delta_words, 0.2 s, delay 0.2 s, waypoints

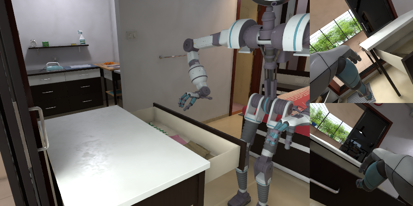R 204 537 1573, -60 69 -41, -57 -73 -38, 26, tips 22 35 153, 29 80 154, 6 82 154. L 560 497 893, -39 91 -16, 83 43 35, 115, tips 21 10 153, 30 -126 155, 6 -126 155. Base. Camera 1394, -1 30 95, 100 3 0

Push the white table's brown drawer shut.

R left 5 down 41 away 6 tipaway 0 close 10t499505500i500495500m500493500 L up 1 tipaway 0 close 1t500500500i500500500m500500500 B500500500
